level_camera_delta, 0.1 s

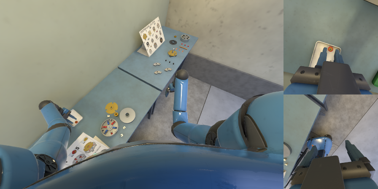R 246 716 424, 0 100 0, 99 0 17, 94. L -564 844 251, 30 94 -16, -46 0 -89, 27. Base. Camera 895, 0 86 51, 100 0 0

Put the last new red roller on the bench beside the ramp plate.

R500500500 L500502500500500500497 B500500500
